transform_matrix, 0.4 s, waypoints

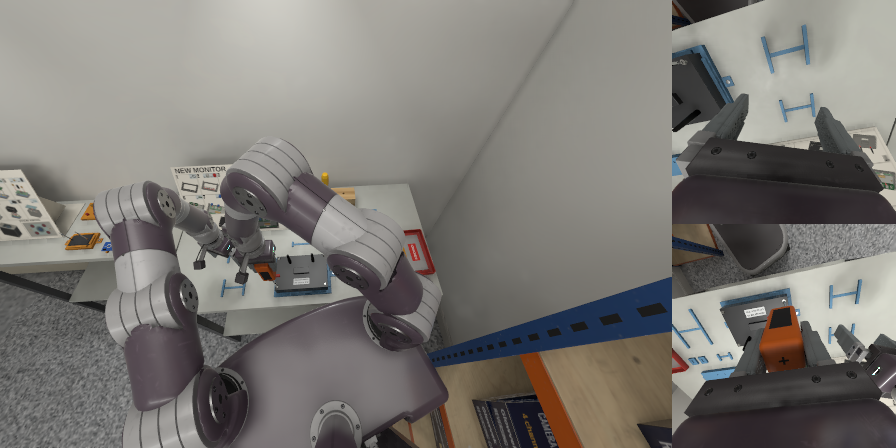R 368 46 239, -1 0 -100, 35 94 -1, 46. L 505 166 145, 0 0 -100, 70 72 0, 94. Base. Camera 8 -28 933, 50 -23 -84, -41 -91 0
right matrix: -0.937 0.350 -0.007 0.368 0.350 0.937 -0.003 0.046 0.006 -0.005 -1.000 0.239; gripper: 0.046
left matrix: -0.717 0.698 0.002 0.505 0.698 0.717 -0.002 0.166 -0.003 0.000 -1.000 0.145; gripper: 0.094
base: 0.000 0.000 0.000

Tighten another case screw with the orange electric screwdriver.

right matrix: -0.937 0.349 -0.007 0.368 0.349 0.937 -0.002 0.046 0.006 -0.005 -1.000 0.229; gripper: 0.036
left matrix: -0.717 0.698 0.001 0.505 0.698 0.717 -0.002 0.166 -0.002 -0.001 -1.000 0.145
